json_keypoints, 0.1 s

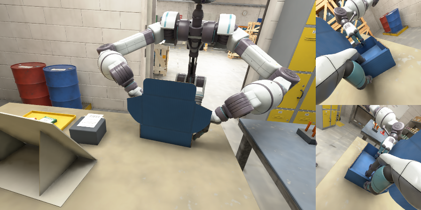R 710 -132 67, 0 1 -100, -4 100 1, 3, tips 22 41 153, 33 65 154, 6 65 153. L 726 100 30, 2 -18 -98, -4 98 -18, 4, tips 22 -47 150, 29 -71 153, 6 -72 153. Base. Camera 1394 99 498, -87 -23 -44, -28 96 6
{"right": {"points": [709.3, -132.8, 187.0, 710.1, -143.6, 66.9, 709.2, -120.2, 67.1], "thumb": [22.2, 41.2, 152.6], "index": [33.2, 64.5, 153.6], "middle": [5.6, 65.5, 152.9]}, "left": {"points": [724.3, 121.8, 148.3, 725.7, 112.0, 28.1, 726.7, 88.9, 32.3], "thumb": [22.1, -47.2, 150.1], "index": [29.2, -70.8, 152.5], "middle": [6.0, -71.5, 152.8]}, "base": [0.0, 0.0, 0.000]}

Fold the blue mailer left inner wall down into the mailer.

{"right": {"points": [709.7, -132.3, 178.3, 710.2, -141.3, 58.3, 709.3, -121.3, 58.4], "thumb": [24.1, 72.0, 140.6], "index": [28.9, 46.2, 144.8], "middle": [6.3, 57.3, 148.7]}, "left": {"points": [724.2, 138.5, 142.6, 726.1, 108.6, 26.0, 726.9, 89.7, 32.6], "thumb": [25.1, -68.2, 141.4], "index": [29.2, -58.2, 147.3], "middle": [6.3, -66.2, 150.2]}}
